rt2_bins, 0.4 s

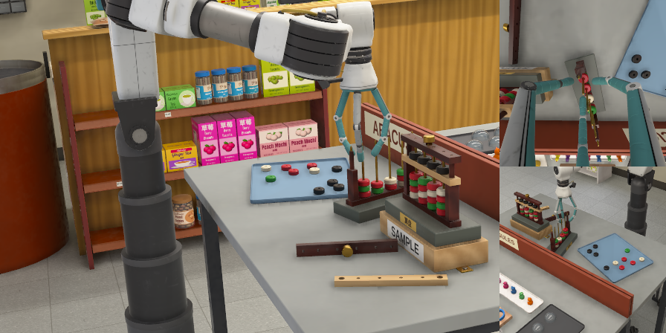R 480 -148 991, 1 0 -100, 44 90 0, 42, tips 0 -27 199, 24 14 200, -24 14 199. Base. Camera -76 -1769 1468, 18 95 -28, 98 -20 -8

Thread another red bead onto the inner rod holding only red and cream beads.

0 127 167 159 129 129 124 193 128 128 128 128 128 128 128 128 128 128 128 128
